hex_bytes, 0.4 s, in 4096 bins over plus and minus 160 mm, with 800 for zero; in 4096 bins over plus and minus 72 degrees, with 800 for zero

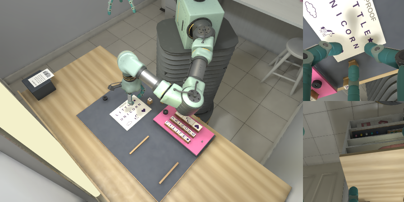R -181 646 1111, 0 100 0, 13 0 -99, 142, tips 0 -82 147, 71 41 147, -71 41 147. L -95 785 567, 1 100 1, -77 0 64, 38, tips 0 27 146, 23 -14 146, -23 -13 146. Base. Camera 882, -1 82 57, 100 1 0

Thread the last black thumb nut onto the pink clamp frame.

8008008008008008000008008008008008008008008008008C2BEC82C7F3807373BCC800800800800800800800800800800800800
